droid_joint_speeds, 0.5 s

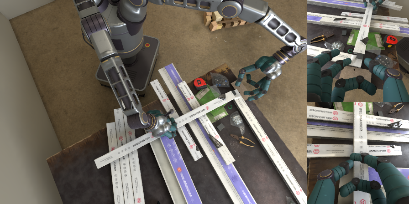R joints -43 87 -15 39 33 61 -19, 643 556 76, -19 46 -87, 73 66 20, 53, tips 0 -31 234, 37 -13 213, 0 51 235, -37 -35 156. L joints 86 56 -2 38 -141 -94 140, 282 955 110, 59 -41 -69, -57 -82 -1, 47, tips 0 39 232, 37 -78 235, 0 -37 235, -37 35 156. Torso joints 26. Camera 809 497 1175, -25 -7 -97, -27 96 0

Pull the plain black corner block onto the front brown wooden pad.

[0.00, 0.00, 0.00, 0.00, 0.00, 0.00, 0.00, 0.81, 0.000, 0.000, 0.000, 0.000, 0.000, 0.000, 0.000, 0.000, 0.000, 0.000, 0.000, 0.000, -0.07, 0.06, -0.03, -0.07, -0.07, -0.05, -0.08, 0.77, 0.000, 0.000, 0.000, 0.000, 0.000, 0.000, 0.000, 0.000, 0.000, 0.000, 0.000, 0.000, 0.000]
